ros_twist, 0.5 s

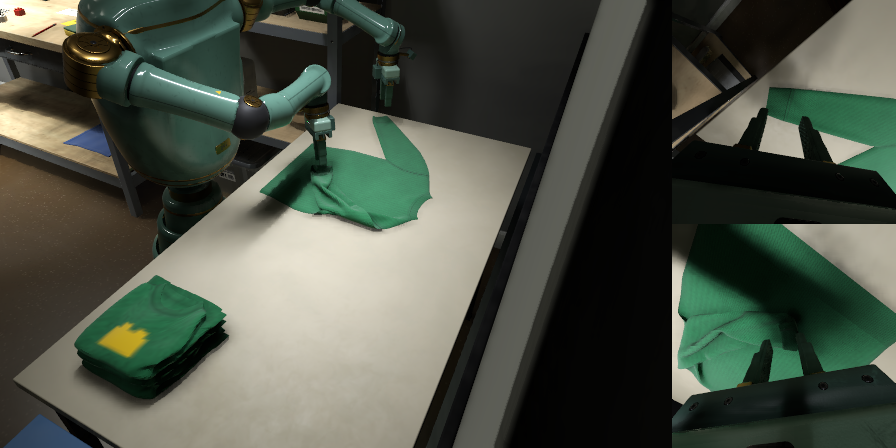R 357 163 51, 15 -12 -98, -69 69 -19, 34. L 392 539 83, 1 1 -100, 63 -77 0, 44. Base. Camera 924 -854 763, -35 69 -63, 89 46 1

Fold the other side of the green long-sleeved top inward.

right_twist: {linear: {x: 0.005, y: -0.045, z: 0.079}, angular: {x: 0.19, y: 0.00, z: -0.33}}
right_gripper: {position: 0.039}
left_twist: {linear: {x: 0.000, y: 0.000, z: 0.000}, angular: {x: 0.00, y: 0.00, z: 0.00}}
left_gripper: {position: 0.044}
cmd_vel: {linear: {x: 0.000, y: 0.000}, angular: {z: 0.000}}
